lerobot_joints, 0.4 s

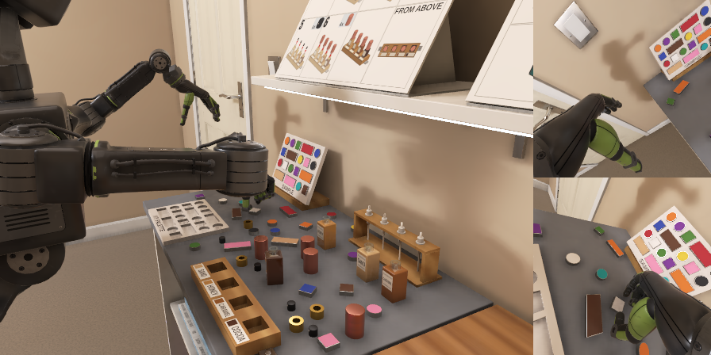R joints 83 10 -95 86 -125 56 -130, 518 101 17, 1 0 -100, 80 60 0, 18, tips 16 24 106, 17 70 107, 6 44 74, -10 41 66, -21 39 60. L joints 56 72 -23 99 73 -89 15, 480 449 215, 1 0 -100, -100 0 -1, 96, tips 15 12 123, 21 -106 124, 4 -106 125, -13 -107 122, -28 -104 102. Torso joints 313. Base. Camera 126 -876 448, 38 87 -31, 91 -42 -4
{"right_j1.pos": 83.0, "right_j2.pos": 9.6, "right_j3.pos": -95.3, "right_j4.pos": 85.6, "right_j5.pos": -124.8, "right_j6.pos": 56.4, "right_j7.pos": -129.7, "right_grip.pos": 19, "right_thumb_x.pos": 16.4, "right_thumb_y.pos": 23.9, "right_thumb_z.pos": 105.8, "right_index_x.pos": 16.9, "right_index_y.pos": 70.1, "right_index_z.pos": 107.5, "right_middle_x.pos": 6.1, "right_middle_y.pos": 43.8, "right_middle_z.pos": 74.1, "right_ring_x.pos": -10.0, "right_ring_y.pos": 40.5, "right_ring_z.pos": 66.3, "right_little_x.pos": -21.4, "right_little_y.pos": 39.1, "right_little_z.pos": 59.7, "left_j1.pos": 55.5, "left_j2.pos": 72.3, "left_j3.pos": -23.0, "left_j4.pos": 98.5, "left_j5.pos": 72.8, "left_j6.pos": -88.6, "left_j7.pos": 14.9, "left_grip.pos": 100, "left_thumb_x.pos": 15.0, "left_thumb_y.pos": 12.0, "left_thumb_z.pos": 123.1, "left_index_x.pos": 21.1, "left_index_y.pos": -105.7, "left_index_z.pos": 124.2, "left_middle_x.pos": 4.0, "left_middle_y.pos": -106.2, "left_middle_z.pos": 125.3, "left_ring_x.pos": -12.6, "left_ring_y.pos": -106.9, "left_ring_z.pos": 121.5, "left_little_x.pos": -28.2, "left_little_y.pos": -104.4, "left_little_z.pos": 102.2, "t1.pos": 312.7, "forward.pos": 0.0, "left.pos": 0.0, "turn_left.pos": 0.0}

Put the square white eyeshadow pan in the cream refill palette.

{"right_j1.pos": 82.4, "right_j2.pos": 9.3, "right_j3.pos": -95.5, "right_j4.pos": 84.6, "right_j5.pos": -124.7, "right_j6.pos": 55.6, "right_j7.pos": -130.4, "right_grip.pos": 19, "right_thumb_x.pos": 16.5, "right_thumb_y.pos": 23.7, "right_thumb_z.pos": 105.9, "right_index_x.pos": 16.4, "right_index_y.pos": 70.1, "right_index_z.pos": 107.5, "right_middle_x.pos": 6.0, "right_middle_y.pos": 43.7, "right_middle_z.pos": 73.8, "right_ring_x.pos": -10.1, "right_ring_y.pos": 41.0, "right_ring_z.pos": 66.2, "right_little_x.pos": -21.1, "right_little_y.pos": 38.9, "right_little_z.pos": 60.1, "left_j1.pos": 55.5, "left_j2.pos": 72.3, "left_j3.pos": -23.0, "left_j4.pos": 98.5, "left_j5.pos": 72.7, "left_j6.pos": -88.6, "left_j7.pos": 14.9, "left_grip.pos": 100, "left_thumb_x.pos": 15.0, "left_thumb_y.pos": 12.0, "left_thumb_z.pos": 123.1, "left_index_x.pos": 21.1, "left_index_y.pos": -105.7, "left_index_z.pos": 124.2, "left_middle_x.pos": 4.0, "left_middle_y.pos": -106.2, "left_middle_z.pos": 125.3, "left_ring_x.pos": -12.6, "left_ring_y.pos": -106.9, "left_ring_z.pos": 121.5, "left_little_x.pos": -28.2, "left_little_y.pos": -104.4, "left_little_z.pos": 102.2, "t1.pos": 312.8, "forward.pos": -0.1, "left.pos": 0.0, "turn_left.pos": 0.0}
